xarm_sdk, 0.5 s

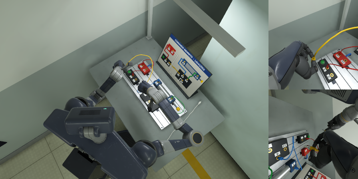R 470 14 227, 55 10 -83, -19 98 -1, 2, tips 18 34 106, 19 57 108, 7 45 62, -10 43 56, -22 42 51. L 524 223 227, 37 -19 -91, -51 -86 -3, 2, tips 17 -34 107, 18 -57 108, 6 -45 62, -10 -43 56, -22 -42 51. Base. Camera 40 -230 1382, 30 24 -92, 54 -84 -4
right.set_servo_cartesian([469.9, 13.7, 227.2, -179.5, 34.1, -168.7])
right.set_gripper_position(14)
right.move_thumb(17.7, 34.4, 105.9)
right.move_index(18.8, 56.9, 107.7)
right.move_middle(6.8, 44.9, 62.4)
right.move_ring(-10.3, 43.0, 56.1)
right.move_little(-21.9, 41.5, 51.2)
left.set_servo_cartesian([523.7, 222.7, 227.3, -178.3, -24.2, -31.2])
left.set_gripper_position(20)
left.move_thumb(17.2, -33.9, 106.6)
left.move_index(18.3, -57.4, 108.1)
left.move_middle(6.5, -44.9, 62.3)
left.move_ring(-10.1, -43.1, 55.8)
left.move_little(-21.9, -41.9, 50.9)
base.move(0.0, 0.0, 0.0)

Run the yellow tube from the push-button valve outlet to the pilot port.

right.set_servo_cartesian([507.2, 13.7, 175.4, -180.1, 49.1, -181.9])
right.set_gripper_position(0)
right.move_thumb(18.9, 42.3, 101.9)
right.move_index(20.8, 48.9, 102.7)
right.move_middle(6.8, 44.9, 63.2)
right.move_ring(-10.4, 43.3, 56.0)
right.move_little(-21.3, 40.9, 52.0)
left.set_servo_cartesian([526.4, 171.4, 162.4, -177.7, -40.1, -13.2])
left.set_gripper_position(5)
left.move_thumb(17.6, -40.0, 103.5)
left.move_index(19.3, -51.4, 105.0)
left.move_middle(6.5, -44.9, 62.2)
left.move_ring(-10.2, -43.3, 55.7)
left.move_little(-21.5, -41.9, 50.9)
base.move(0.1, 0.1, 0.0)
